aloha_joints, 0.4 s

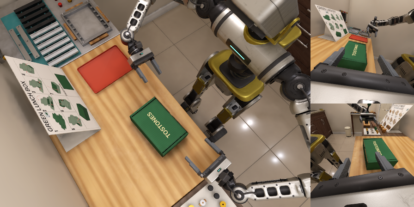R joints 29 77 -49 108 -32 58 -110, 354 -195 167, 0 94 -33, 97 8 23, 75. L joints 59 72 -87 98 -5 57 -115, 402 185 176, 9 -99 -11, -100 -9 0, 100. Torso joints 478. Base. Camera 620 194 1038, -21 -29 -93, -81 58 0
[1.031, 1.254, -1.519, 1.705, -0.088, 0.989, -2.013, 0.91, 0.503, 1.336, -0.859, 1.882, -0.551, 1.019, -1.913, 0.68, 0.478, 0.000, 0.000, 0.000]

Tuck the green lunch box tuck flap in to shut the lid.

[1.029, 1.248, -1.519, 1.702, -0.087, 0.990, -2.016, 0.91, 0.491, 1.352, -0.851, 1.866, -0.529, 1.044, -1.939, 0.68, 0.478, 0.000, 0.000, 0.000]
